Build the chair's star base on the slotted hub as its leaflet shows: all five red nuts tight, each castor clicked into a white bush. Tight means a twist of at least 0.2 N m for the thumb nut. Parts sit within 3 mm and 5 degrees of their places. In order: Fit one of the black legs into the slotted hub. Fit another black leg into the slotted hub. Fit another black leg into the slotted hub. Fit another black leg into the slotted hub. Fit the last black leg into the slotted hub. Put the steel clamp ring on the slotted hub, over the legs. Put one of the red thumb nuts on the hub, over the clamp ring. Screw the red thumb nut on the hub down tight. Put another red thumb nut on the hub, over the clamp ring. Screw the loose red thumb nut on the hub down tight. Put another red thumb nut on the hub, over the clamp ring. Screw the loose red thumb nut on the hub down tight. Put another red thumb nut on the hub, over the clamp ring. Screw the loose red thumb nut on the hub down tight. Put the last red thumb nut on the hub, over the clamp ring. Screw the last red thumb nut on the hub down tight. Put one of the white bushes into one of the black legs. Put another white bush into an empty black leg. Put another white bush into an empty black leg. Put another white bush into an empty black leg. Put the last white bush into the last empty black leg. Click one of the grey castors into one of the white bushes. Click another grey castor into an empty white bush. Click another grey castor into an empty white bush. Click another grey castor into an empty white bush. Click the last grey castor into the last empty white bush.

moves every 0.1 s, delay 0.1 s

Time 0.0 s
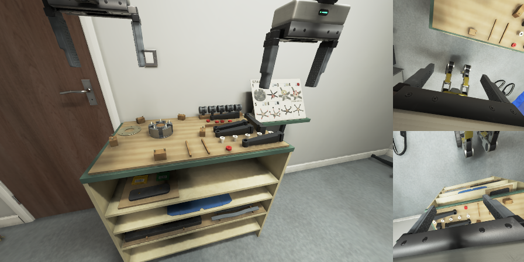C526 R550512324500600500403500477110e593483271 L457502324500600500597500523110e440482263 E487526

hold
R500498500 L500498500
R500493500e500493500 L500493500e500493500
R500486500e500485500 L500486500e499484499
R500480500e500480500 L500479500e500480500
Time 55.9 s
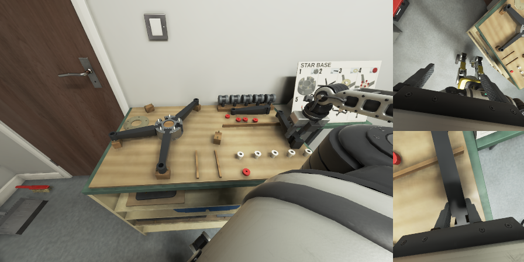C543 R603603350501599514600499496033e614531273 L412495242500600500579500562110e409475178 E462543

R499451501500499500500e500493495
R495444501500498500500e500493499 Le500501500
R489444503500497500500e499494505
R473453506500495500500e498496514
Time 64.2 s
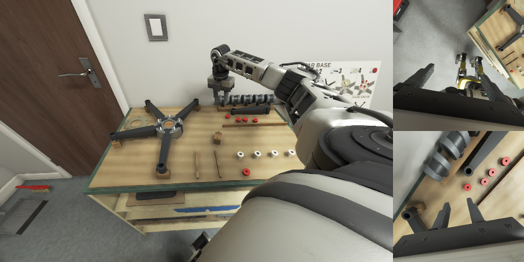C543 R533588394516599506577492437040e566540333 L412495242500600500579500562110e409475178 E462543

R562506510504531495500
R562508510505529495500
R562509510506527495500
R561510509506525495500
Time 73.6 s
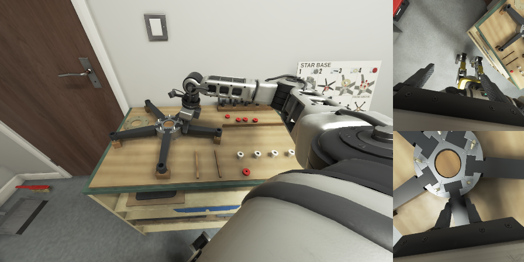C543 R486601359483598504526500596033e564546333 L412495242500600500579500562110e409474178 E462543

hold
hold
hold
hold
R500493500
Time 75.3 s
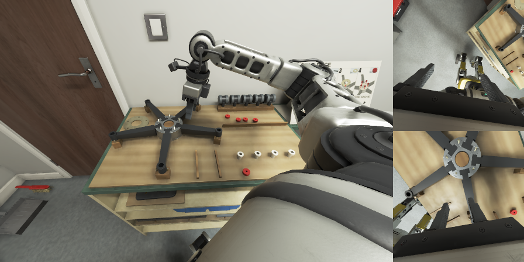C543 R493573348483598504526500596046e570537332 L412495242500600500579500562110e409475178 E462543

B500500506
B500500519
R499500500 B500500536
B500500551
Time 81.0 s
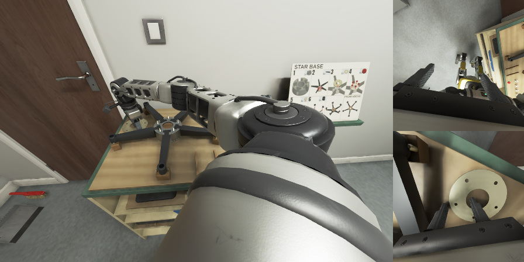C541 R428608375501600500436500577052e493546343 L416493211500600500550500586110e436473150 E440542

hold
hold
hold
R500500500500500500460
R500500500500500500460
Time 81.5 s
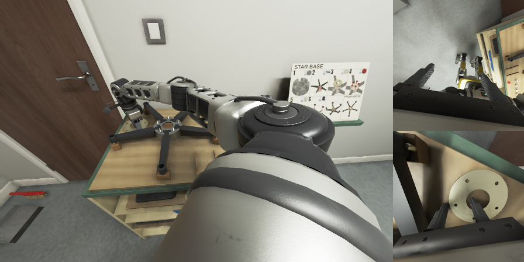C541 R428609374501600500436500577052e493546343 L416493211500600500550500586110e436473150 E440542

R500500500500500500460
R500500500500500500490
R500500500500500500490
R500500500500500500490
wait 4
R500492500
R500482500500501500500
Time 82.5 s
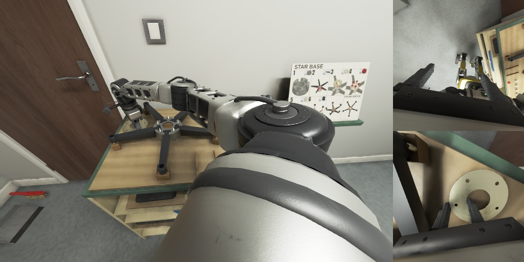C541 R429608374501600500436501577039e493546343 L416493211500600500550500586110e436473150 E440542

R501469501500502501500
R505461500501504501500
R515459501501510501500
R526462501500518500500
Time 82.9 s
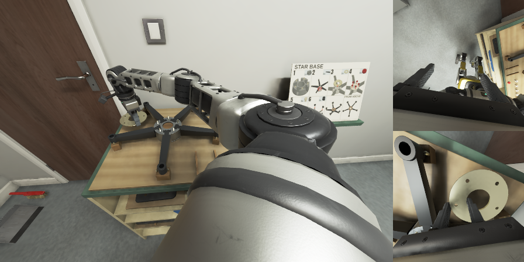C541 R430595374500600500440500580039e496542345 L416493211500600500550500586110e436473150 E440542

R539473502499530500500
R549484502500540500500
R553494502500546500500
R552500502500547500500
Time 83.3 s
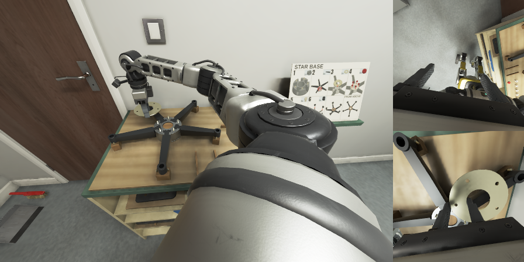C541 R451585375500600500494500600039e519538352 L416493211500600500550500586110e436473150 E440542

R549506502500543500500
R546509502500537500500
R535509501500526500500
R523506501500516499500
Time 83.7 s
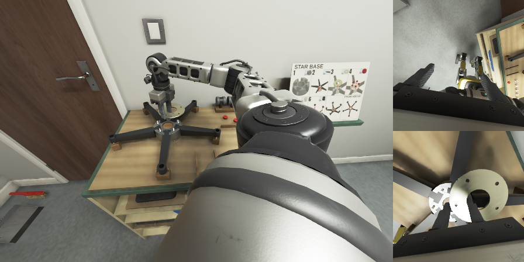C541 R469588376500600500544500590039e535538352 L416493211500600500550500586110e436473150 E440542

R511503500500508499500
hold
hold
hold
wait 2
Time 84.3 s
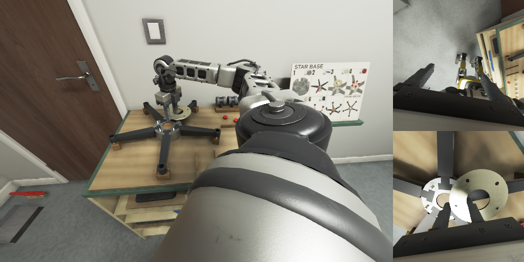C541 R473589376500600500553500585039e541538351 L416493211500600500550500586110e436473150 E440542

hold
R497499495501499499500
R494499489
R489499482500499499500
R485500476
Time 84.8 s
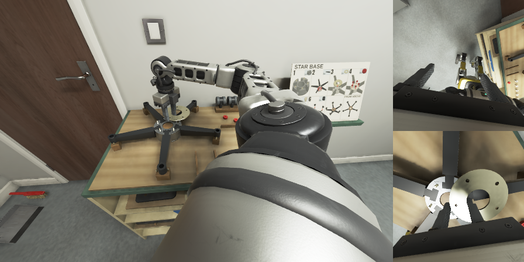C541 R470589371501600500552500585039e539538352 L416493211500600500550500586110e436473150 E440542

R482500472
R483500473
R487499480
R492499487
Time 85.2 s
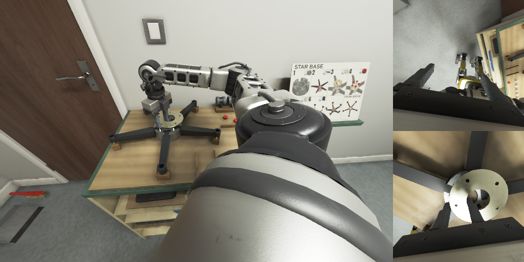C541 R463590361501600500552500585039e534540352 L416493211500600500550500586110e436473150 E440542

R496499493
hold
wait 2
R500500500
R500501500
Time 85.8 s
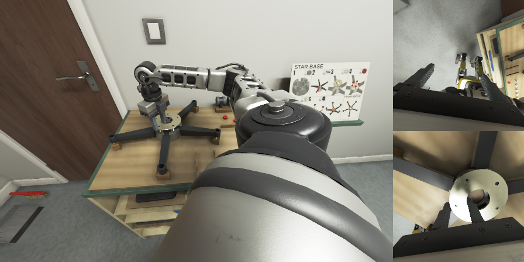C541 R462590359501600499552500585039e533540352 L416493211500600500550500586110e436473150 E440542

R500502500
R500503500
R500504500
R500504500
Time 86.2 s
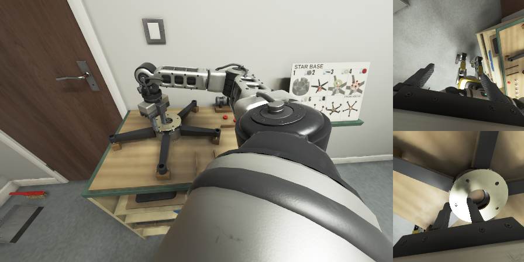C541 R462592359501600499552500585039e533541352 L416493211500600500550500586110e436473150 E440542

R500504500e503498500
R500505500e503498500
R500504500e501499500
R500505500501500500500
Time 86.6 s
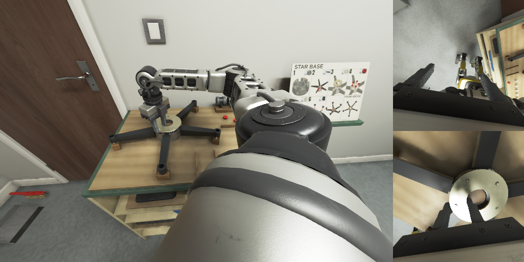C541 R462594359501600499552500585039e533540352 L416493211500600500550500586110e436473150 E440542

R500504500
R500504500
hold
R500500500
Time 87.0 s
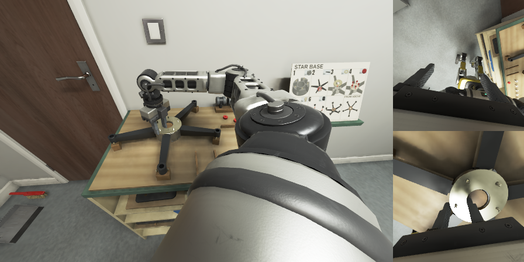C541 R462596359501600500552500585039e533541352 L416493210500600500550500586110e436473150 E440542

hold
hold
R500501500500500500511
hold
hold
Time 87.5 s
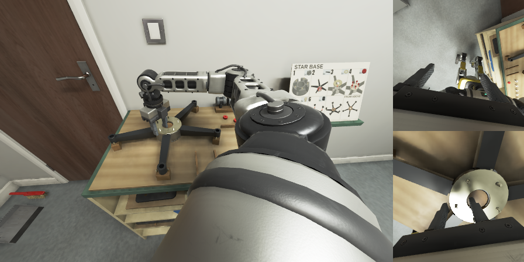C541 R462596359501600500552500585050e534541352 L416494211500600500550500586110e436473150 E440542

hold
R500498500
R501490500
R504481502
R517477509
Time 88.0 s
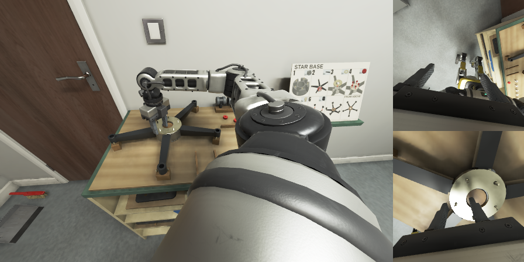C541 R462593359501600500552500585050e534540352 L416494211500600500550500586110e436473150 E440542

R531479516500499500489
R544487522
R551496525500498500500
R554500526
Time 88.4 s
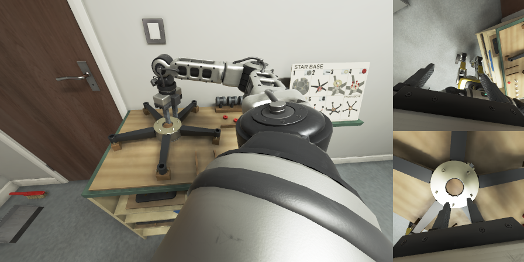C541 R478586367500600500551500586039e545536351 L416494211500600500550500586110e436473150 E440542

R554500527500498500500
R553500527500498500500
R553502527500498500500
R553506527500498500500
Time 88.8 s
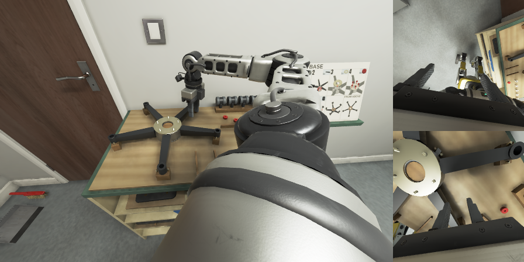C541 R504586380500600500548500588039e565528342 L416494211500600500550500586110e436473150 E440542

R553511527500498500500
R552515526500498500500e516494488
R550519525500498499500e511497491
R546521524501498500500e506500496
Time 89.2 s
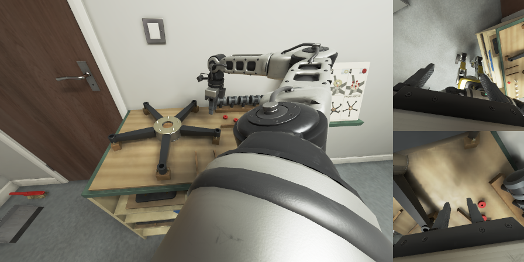C541 R524592390500600499546501589039e572525338 L416493211500600500550500586110e436473150 E440542

R542522521
R531517515501499500500
R520511510
R509505505
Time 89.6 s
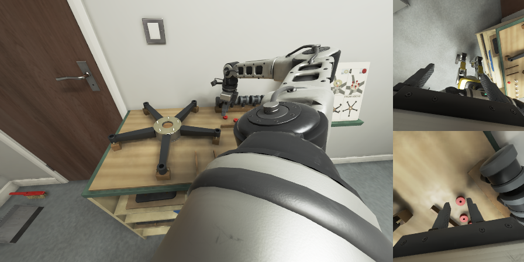C541 R540600398500600500544500590039e573525336 L416493211500600500550500586110e436473150 E440542

hold
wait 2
R498500500 B500500498
R496500501500499500500 L500500501 B500500495
R494500501 L500500503500501500500 B500500491
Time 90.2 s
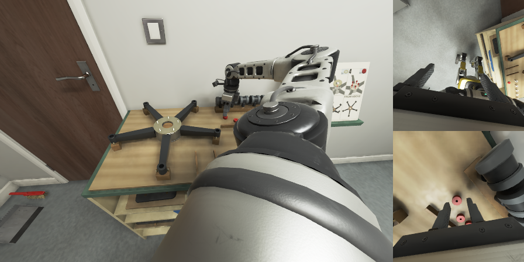C541 R542601398500600501544500590039e573525336 L416493211500600500551500586110e436473151 E440542

R492500501500499500500 L499500505500502500500 B500500487
R489500502500498500500 L499500506 B500500484
R486500503500497500500 L499500506500501500500 B500500482
R484500503500497500500 L500500504500501500500 B500500480
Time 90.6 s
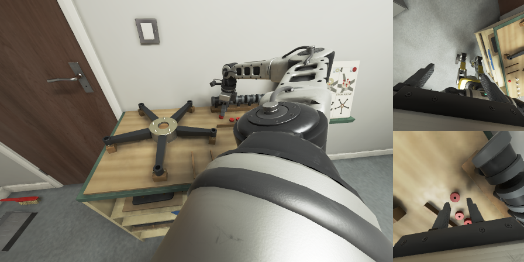C541 R539601399500600501542500591039e572526337 L416494213500600500552500585110e435472152 E440542

R482501502499497500500 L500500503500501500500 B500500480
R480500502500497500500 B500500481
R479500502500497500500 L500500500 B500500484
R480500502500497500500 L500500498 B500500487
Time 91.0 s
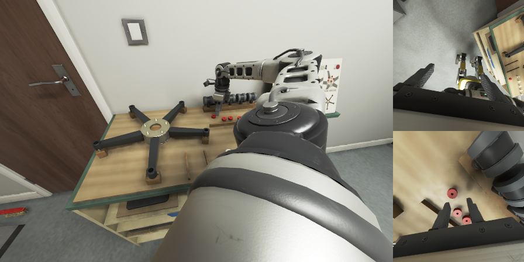C541 R535604399500600500538500593039e571532339 L419497213500600500553500585110e438475152 E440542

R481500502500497500500 L500500496500499500500 B500500490
R485500501500497500500 L501500495 B500500494
R488500501 L501500494500498500500
R489500501500499500500 L501500494
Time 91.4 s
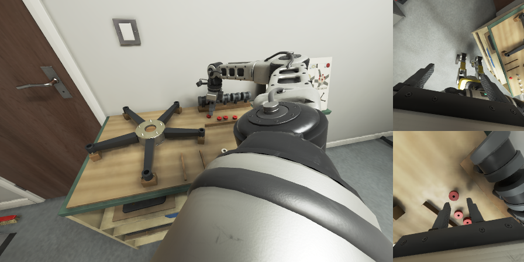C541 R525604399500600500533500595039e566534342 L419497211500600500552500585110e439476150 E440542

R492500500500499500500 L500500496500499500500
R496500500 L500500498500499500500
hold
hold
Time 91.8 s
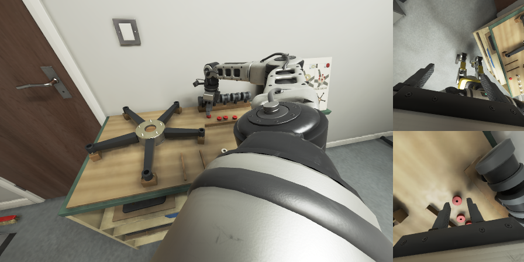C541 R522604400500600500532500595039e564535343 L419497209500600500550500586110e439477149 E440542

hold
R500501498
R500503496
R500507497
R500511499
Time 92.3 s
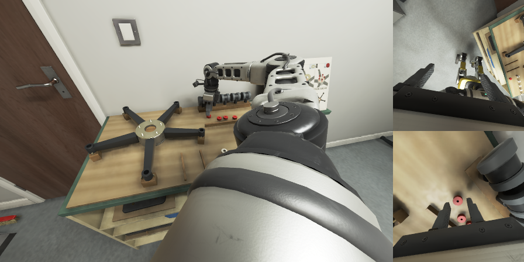C541 R522605399500600500532500595039e565535343 L419497209500600500550500587110e439477149 E440542

R499513500
R500513500
R500510500
R500506500
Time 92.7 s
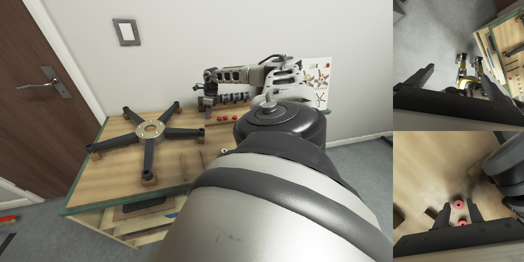C541 R522611399500600500532500595039e564536344 L419497209500600500550500587110e439477149 E440542

hold
hold
R500500500500500500461
hold
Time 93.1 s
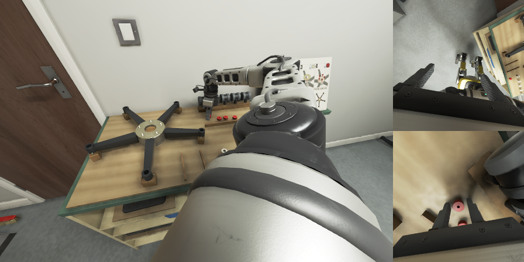C541 R522612399500600500532500595039e563536344 L419497209500600500550500587110e439477149 E440542

hold
hold
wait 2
R499491500
R496480499500497500500
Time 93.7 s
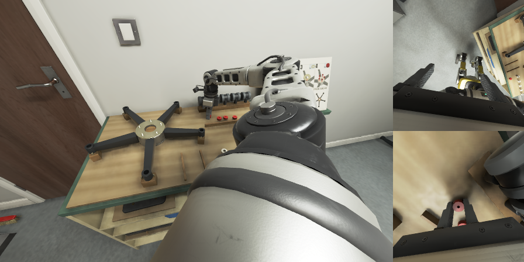C541 R522611399500600500532500595024e564535343 L419497209500600500550500587110e439477149 E440542

R485471495500486500500
R471467490500475500500
R460467487500465500500
R454470485500458500500
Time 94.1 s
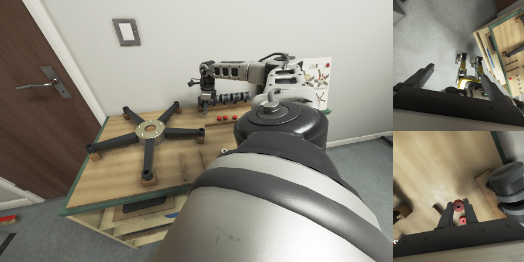C541 R513598396500600500505500600024e562535344 L419497209500600500550500587110e439477149 E440542

R453476485500453500500
R454483485500450500500
R455490486500449500500
R457496486500449500500
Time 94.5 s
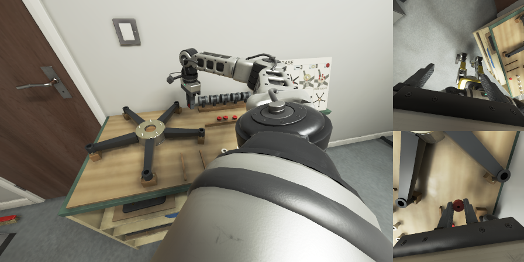C541 R492589389500600500437500578024e550538349 L419497209500600500550500587110e439477149 E440542

R458500486500449500500e469504507
R457502486500449500500e466502506
R454503486500449500500
R452505485500449500500
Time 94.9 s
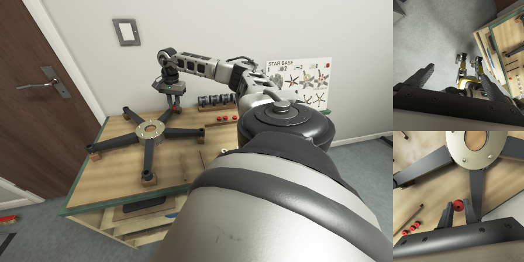C541 R473589383500600500401500511024e535540351 L419497209500600500550500587110e439476149 E440542

R451507484501451500500
R453508485501456501500
R464507488500467501500
R476505492500478500500
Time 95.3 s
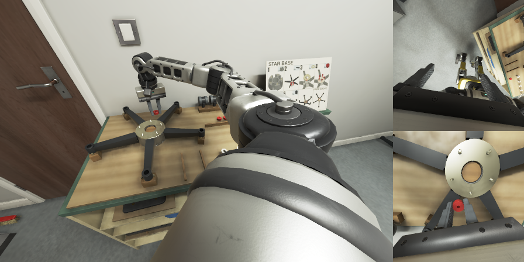C541 R453592377500600500416500445024e519543350 L419497209500600500550500587110e439477149 E440542

R489502496500489500500
R497500499
hold
hold
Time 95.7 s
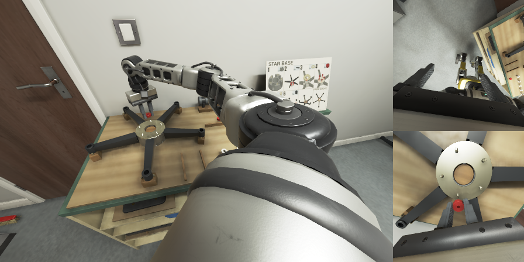C541 R448593375500600500425500434024e516543350 L420497209500600500550500587110e439477149 E440542

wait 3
R502501497
R504502495
R505502494
R504502494
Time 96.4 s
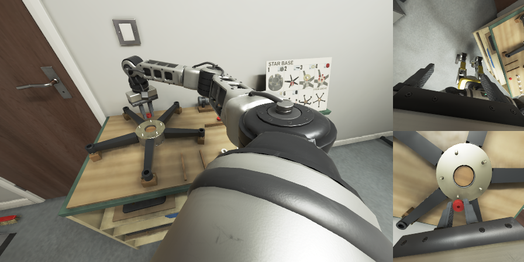C541 R449593374500600500425500434024e518543350 L419497209500600500550500587110e439477149 E440542

R502504496
R501505499
R500504500
R500504500
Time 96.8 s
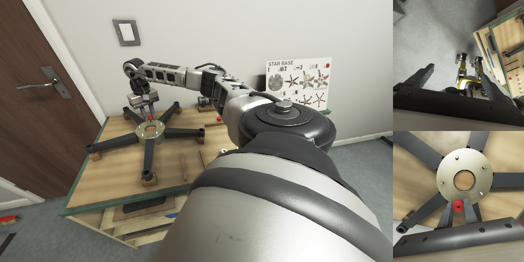C541 R450595372500600500425500434024e519544350 L419497209500600500550500587110e439477149 E440542

R500504500
hold
R500501500
hold
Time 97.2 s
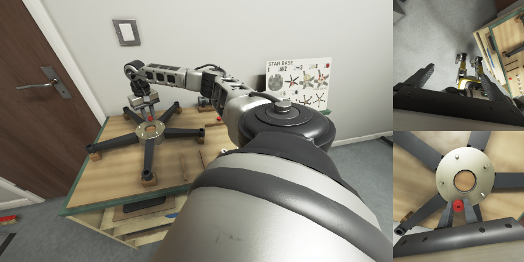C541 R450596372500600500425500434024e519544350 L419497209500600500550500587110e439477149 E440542

hold
hold
R500502500500523500500
R500504500500547500500
R500503500500556500500
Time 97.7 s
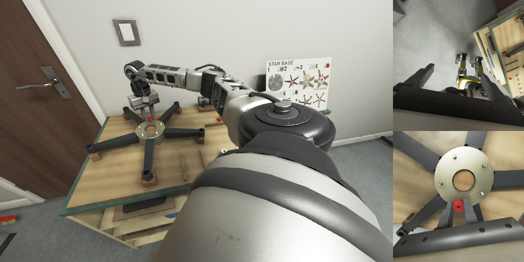C541 R450597372500600500411500454024e519545350 L419497209500600500550500587110e439477149 E440542

R500501500500556500500
R500501500500556500500
R500501500500556500500
R500501500500556500500
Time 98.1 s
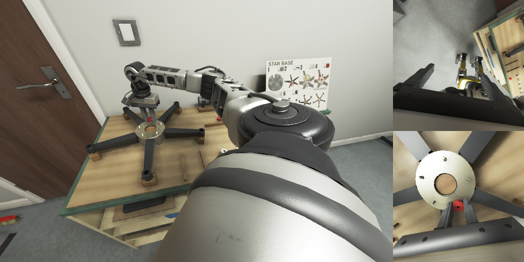C541 R450597372500600500407500536024e519546350 L419497209500600500550500587110e439477149 E440542

R500501500500556500500
R500501500500556500500
R500501500500556500500
R500501500500556500500e501500500
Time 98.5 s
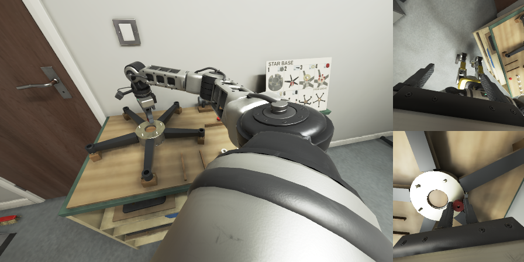C541 R450597372500600500455500590024e519547350 L419497209500600500550500587110e439477149 E440542

R500501500500556500500
R500501500500557500500
R500501500500557500500
R500501500500556500500
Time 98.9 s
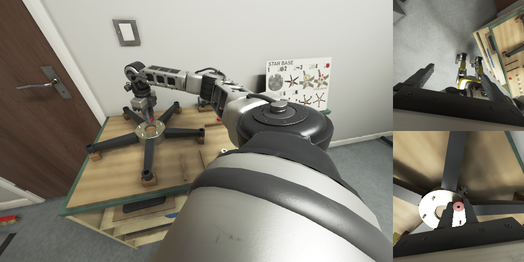C541 R450597372500600500548500588024e519547350 L419497209500600500550500587110e439477149 E440542

R500501500500556500500
R500501500500556500500
R500501500500556500500
R500501500500556500500
